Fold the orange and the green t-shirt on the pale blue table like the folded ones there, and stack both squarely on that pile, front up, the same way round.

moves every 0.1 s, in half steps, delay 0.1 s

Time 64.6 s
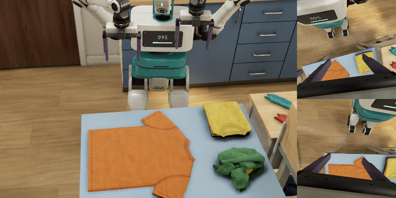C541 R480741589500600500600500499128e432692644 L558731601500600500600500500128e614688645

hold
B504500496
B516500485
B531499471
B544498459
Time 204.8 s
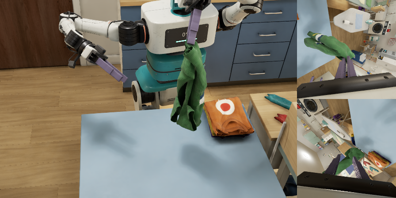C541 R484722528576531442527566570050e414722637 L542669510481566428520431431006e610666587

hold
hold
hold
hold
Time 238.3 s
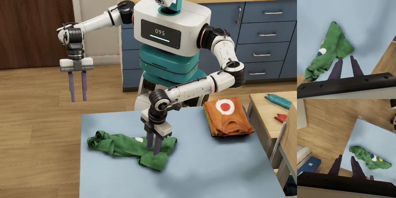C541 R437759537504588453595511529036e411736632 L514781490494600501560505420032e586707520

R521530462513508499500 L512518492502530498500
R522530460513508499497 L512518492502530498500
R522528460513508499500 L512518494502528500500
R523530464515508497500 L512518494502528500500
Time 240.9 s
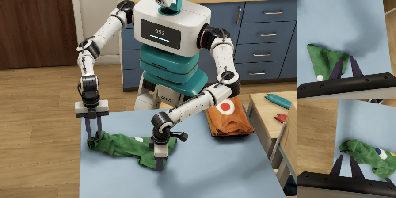C541 R453789513502599488599500512030e442734594 L520799486500600508500508400029e583718519

R502534498 L500518498498498500500
R500530498 L500516500
R500528502 L500512500
R500524500 L500510500
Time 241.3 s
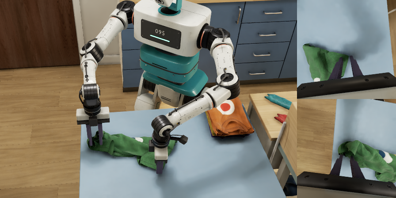C541 R454797513501600492599500512030e445736593 L520803486500600507501507400029e583720519

R500520500500500500497 L500508500
R500518502500500500509 L500506500
R500512502 L500504500
hold
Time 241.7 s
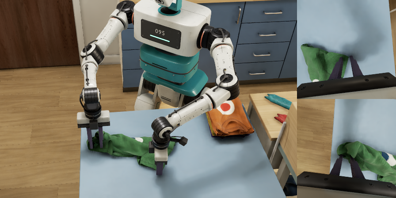C541 R454801513501600492599500512027e445739593 L520805486500600507501507400029e583721519

hold
hold
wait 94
R500500502502500500500 L500504500
R499502506504500501500 L500504500500498500496
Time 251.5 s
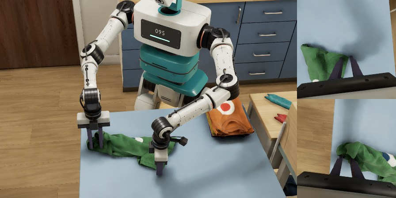C541 R454802513501600492599500512029e445739594 L520805486500600507501507400029e583721519

R500502508504500499500
R498502508504500499500 L500504502500500500493
L499504504
R500500502502500500496 L501504506
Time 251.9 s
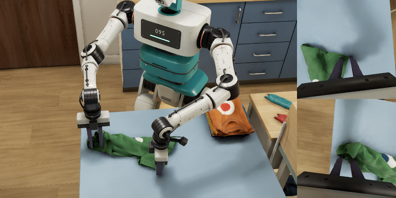C541 R453802515501600495599499512029e446739593 L520805486500600507501507400029e583721519

R502500500 L501504506500500500492
R502502498500500500492 L501504504500500500492
R502502500 L501504504
R502502500500500500496 L501504504500500500493
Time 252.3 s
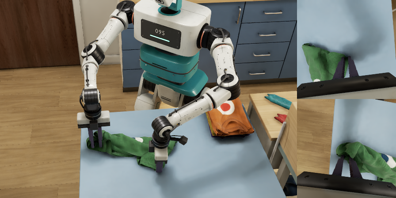C541 R454802515501600495599499512021e446738593 L520805487499600507501507400014e584721519

R502500500 L501504506500500500493
R504500499500500500497 L501504506e504490501
L501504506500500498495e498490500
R502502500500500500493e496496499
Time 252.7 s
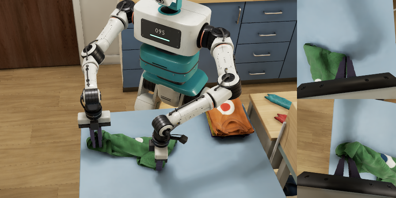C541 R454802515501600495599500512014e446738593 L520805488499600507501507400002e584720519

R504500501500500500493e496496501
R504498499500500502495 L502506502500500500500
R506502501500500500500
hold
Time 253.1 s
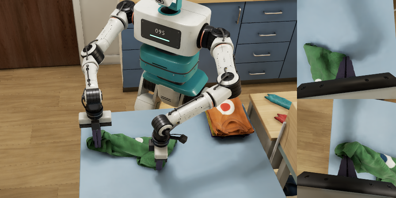C541 R455802515500600495599500512002e446738593 L520805488499600507501507400002e584719519

hold
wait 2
R500492498 L502496500
R501482496 L503486503
R501478496 L503480503
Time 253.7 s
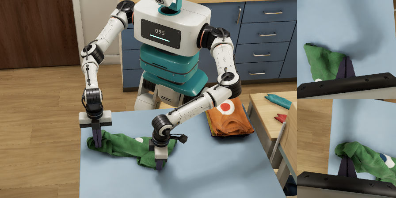C541 R455801515501600495599500512002e446738593 L520804488500600507501507400002e584719519

R501478496 L504478501
R499478496 L504478501
R499478496 L503480503
R498480498 L503480503
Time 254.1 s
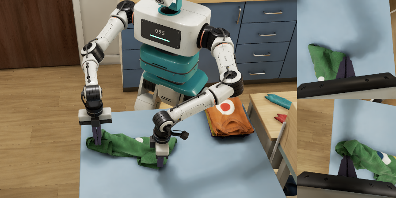C541 R456796514501600495599500512002e446735592 L521800489500600507501507400002e586717519

R500480498 L502480500
R500488498 L500488500
R500496498 L500496500
hold
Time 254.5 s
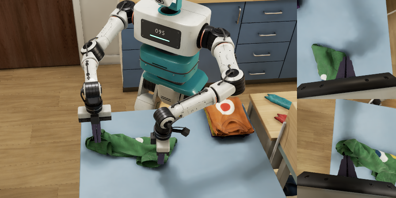C541 R456792514501600495599500512002e446733591 L522796489500600507501507400002e587715519

L500500500
hold
hold
R500492498498512500500 L505482503496498501500
R501484494495522497500 L511464507491498502500
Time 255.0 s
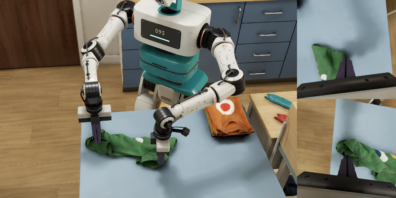C541 R456792513501600495599500511002e447733591 L522796489500600507502507400002e587715519

R501478494493526496500 L511454507491498502500
R501478494495526495500 L511456507491496502500
R499478494495526495500 L511456507491496502500
R502476492493526496500 L513456507491498502500
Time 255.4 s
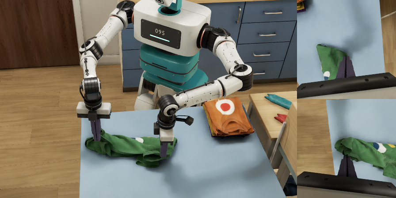C541 R456788512503599490600496491002e445733592 L524786491498600499504499400002e594710520

R501476494493526496500 L512456509491498502500
R501476494495526495500 L510454509491496502500
R501474494495526495500 L509454506491496502500
R501472494495526497500 L511454507491496502500e521476509
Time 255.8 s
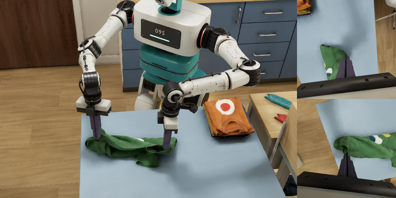C541 R456782511503599485596492472002e443733593 L527776493496600492506492400002e600706521

R501472494495526497500 L510454509491496502500e521476509
R501472494493526494500 L510454509491498502500e519480508
R501472494492526492500 L508454508489498502500e518478510
R501472494492526490500 L508454508489498502500
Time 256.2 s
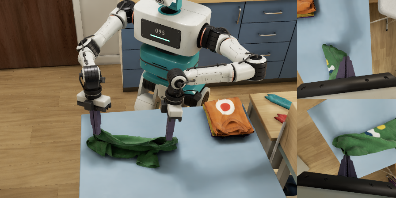C541 R456776509503598479588487454002e441732594 L529766494494599485509485401002e605701523

R503470495491526488500e484496509 L510452509489498502500
R503468495491526488500 L510452509487500503500
R503466495491526488500 L508452508487500503500
R501466494491526488500 L508452508489498504500
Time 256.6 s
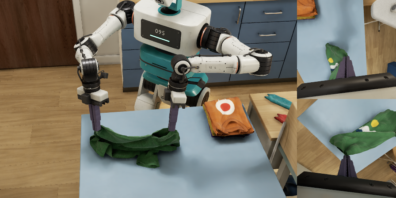C541 R457769508507596471575476438002e438731596 L531755496492597475510476403002e609697526

R501466494491526488500 L508452510489498502500
R503466495491524488500 L508450510487498501500
R503464497491524488500 L506450508487500503500
R503462497491526488500 L508450508487500503500
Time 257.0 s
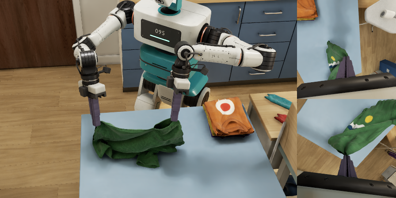C541 R458761507510592463559465428002e436732598 L533744499490594466512468406002e612694528

R503462495491526488500 L508450510487498501500
R503462495491526488500 L508450510489498502500e508476512
R503460495491526488500 L506450510489500504500
R505460497491524488500 L508450510487498503500
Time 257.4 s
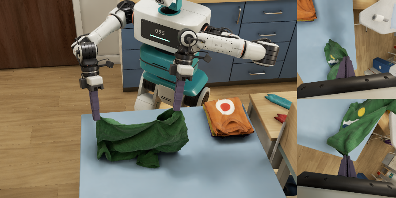C541 R458753506510588454540455420002e435732599 L534733501489590458513459410002e615690530

R505458497491524488500 L508448510487498503500
R503458495491526488500 L506448510487500501500
R503456495491526488500 L506448510489498502500
R503458497490524490500 L506450510489498504500
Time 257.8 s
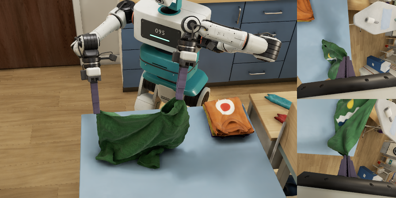C541 R459743505509584447519446418002e434731599 L536721503487585449515451414002e616687533

R502474498495514493500 L505470507
R502492498498504498500
R500500498 L498500498498500500500
hold
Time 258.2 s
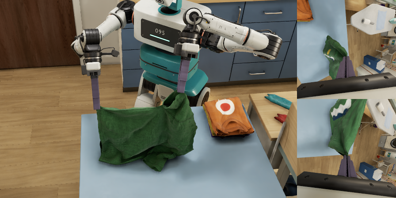C541 R460739505507582443510443419002e435730598 L537716504486583446516448416002e616685534

hold
hold
hold
hold
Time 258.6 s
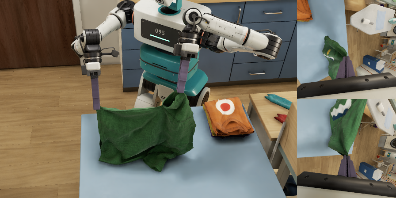C541 R460739505507582443510442419002e435730599 L536716504487583445516447417002e616684534

hold
hold
hold
hold
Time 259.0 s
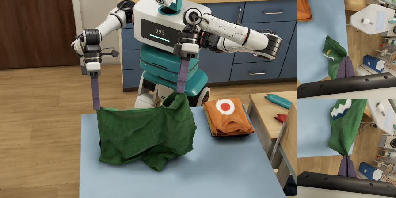C541 R460739505507582443510443419002e435730599 L536716504487583445516447416002e616684534

hold
hold
hold
hold
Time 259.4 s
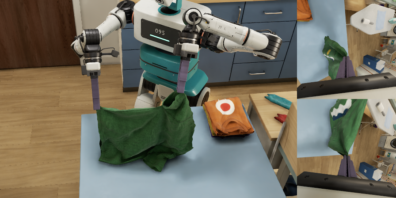C541 R460739505507582443510443419002e435730599 L536716504487583445516447416002e616684534

hold
hold
hold
hold
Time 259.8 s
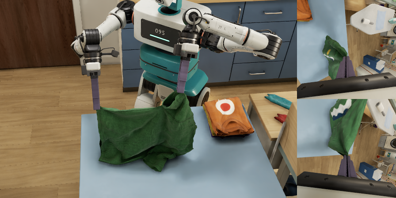C541 R460739505507582443510443419002e435730599 L536716504487583445516447416002e616684534

hold
hold
hold
hold
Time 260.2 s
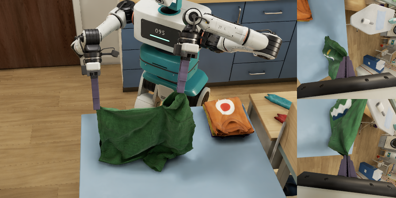C541 R460739505507582443510443419002e435730599 L536716504487583445516447416002e616684534

R500478498496502499500 L504478501496500501500
R501454496492502498500 L506454499491500502500e503482513
R501444496492500500500 L506446499489500502500e503478515
R499448494492500500500 L504448499489500502500
